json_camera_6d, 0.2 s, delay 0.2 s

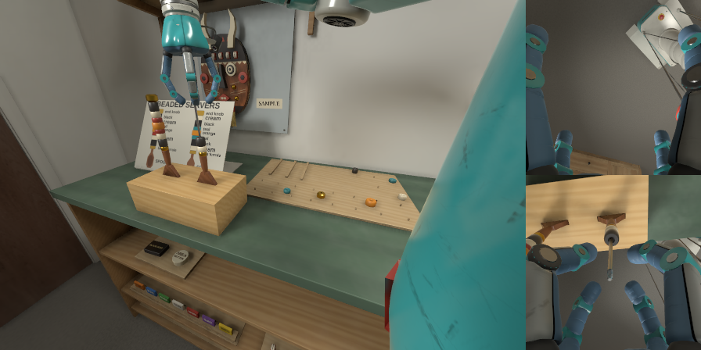R -140 -160 364, 1 89 45, 30 42 -85, 39, tips 0 -28 123, 25 0 123, 0 25 123, -26 0 123. L -390 -170 -41, 0 90 44, 66 -33 67, 126, tips 0 73 123, 73 0 123, 0 -73 123, -73 0 123. Base. Head -49 26. Camera 1103, 0 -90 -44
{"right": {"position": [-0.140, -0.160, 0.364], "rotation": [0.953, -0.143, 0.266, 0.301, 0.423, -0.855], "gripper": 0.039, "thumb": [0.000, -0.028, 0.123], "index": [0.025, 0.000, 0.123], "middle": [0.000, 0.025, 0.123], "ring": [-0.026, 0.000, 0.123]}, "left": {"position": [-0.390, -0.170, -0.041], "rotation": [-0.748, -0.291, 0.597, 0.664, -0.328, 0.672], "gripper": 0.126, "thumb": [0.000, 0.073, 0.123], "index": [0.073, 0.000, 0.123], "middle": [0.000, -0.073, 0.123], "ring": [-0.073, 0.000, 0.123]}, "base": [0.000, 0.000, 0.000], "head": [-0.849, 0.451]}

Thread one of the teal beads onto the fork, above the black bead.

{"right": {"position": [-0.064, -0.207, 0.364], "rotation": [0.999, -0.025, 0.034, 0.042, 0.440, -0.897], "gripper": 0.055, "thumb": [0.000, -0.034, 0.123], "index": [0.034, 0.000, 0.123], "middle": [0.000, 0.034, 0.124], "ring": [-0.033, 0.000, 0.123]}, "left": {"position": [-0.389, -0.170, -0.041], "rotation": [-0.748, -0.292, 0.596, 0.664, -0.328, 0.672], "gripper": 0.126, "thumb": [0.000, 0.073, 0.123], "index": [0.073, 0.000, 0.123], "middle": [0.000, -0.073, 0.123], "ring": [-0.073, 0.000, 0.123]}, "base": [0.000, 0.000, 0.000], "head": [-0.849, 0.450]}
